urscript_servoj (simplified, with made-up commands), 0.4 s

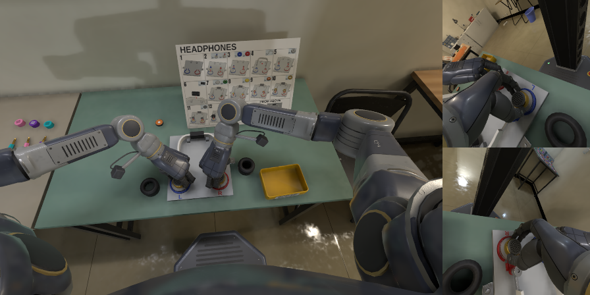R joints 24 62 -96 82 100 -80 -93, 341 -20 844, 0 0 -100, -84 54 0, 35, tips 16 22 124, 25 71 125, 6 72 125, -10 41 57, -21 41 52. L joints 51 70 -112 96 106 -61 -82, 342 113 844, 0 1 -100, 47 88 0, 35, tips 15 -22 124, 24 -72 125, 6 -71 125, -10 -41 57, -21 -40 52. Torso joints 612. Base. Head -5 60. Camera 100 -5 1456, 50 -4 -87, -9 -100 0
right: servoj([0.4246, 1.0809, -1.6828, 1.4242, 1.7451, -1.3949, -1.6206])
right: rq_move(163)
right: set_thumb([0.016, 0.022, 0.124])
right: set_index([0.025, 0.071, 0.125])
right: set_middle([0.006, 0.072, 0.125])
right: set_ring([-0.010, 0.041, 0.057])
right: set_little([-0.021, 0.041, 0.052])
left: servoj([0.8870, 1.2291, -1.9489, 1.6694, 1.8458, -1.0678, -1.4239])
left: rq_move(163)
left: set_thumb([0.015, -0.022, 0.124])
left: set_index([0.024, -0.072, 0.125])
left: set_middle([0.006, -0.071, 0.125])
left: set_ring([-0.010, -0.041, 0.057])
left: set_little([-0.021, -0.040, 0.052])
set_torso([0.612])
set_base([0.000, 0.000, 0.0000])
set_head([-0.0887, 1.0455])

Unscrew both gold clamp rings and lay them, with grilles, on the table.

right: servoj([0.1185, 1.1707, -1.7032, 1.2198, 1.7705, -1.6869, -2.1780])
right: rq_move(201)
right: set_thumb([0.016, 0.044, 0.118])
right: set_index([0.022, 0.060, 0.122])
right: set_middle([0.005, 0.061, 0.122])
right: set_ring([-0.011, 0.042, 0.056])
right: set_little([-0.021, 0.042, 0.052])
left: servoj([1.1471, 1.1975, -2.0943, 1.9336, 1.3534, -0.6804, -0.5649])
left: rq_move(202)
left: set_thumb([0.017, -0.043, 0.119])
left: set_index([0.022, -0.061, 0.123])
left: set_middle([0.005, -0.060, 0.122])
left: set_ring([-0.010, -0.042, 0.056])
left: set_little([-0.021, -0.041, 0.051])
set_torso([0.611])
set_base([0.000, 0.000, -0.0001])
set_head([-0.0882, 1.0437])
